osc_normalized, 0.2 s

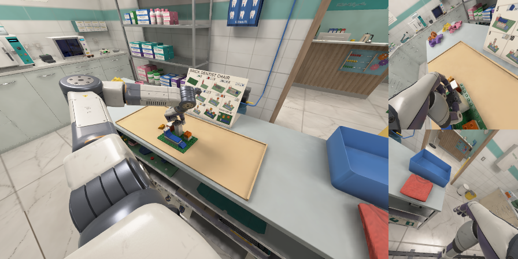R 351 -486 307, 0 0 -100, 100 0 0, 96, tips 15 -12 123, 21 106 124, 4 106 125, -13 107 122, -28 104 102. L 394 577 96, 14 4 -99, 25 -97 -1, 16, tips 18 -25 107, 17 -67 108, 6 -45 62, -10 -43 56, -22 -42 51. Base. Head 52 39. Camera 103 67 518, 48 61 -63, 78 -62 0

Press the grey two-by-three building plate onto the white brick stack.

[0.000, 0.000, 0.000, 0.000, 0.000, 0.000, -1.00, 0.000, 0.000, 0.000, 0.000, 0.000, 0.000, 0.000, 0.000, 0.000, 0.000, 0.000, 0.000, 0.000, 0.000, 0.000, 0.006, -0.010, 0.000, -0.008, 0.005, 0.006, 1.00, 0.000, 0.000, 0.000, 0.005, 0.006, 0.000, 0.000, 0.000, 0.000, 0.000, 0.000, 0.000, 0.000, 0.000, 0.000, 0.000, 0.000, 0.000, 0.000, 0.000]
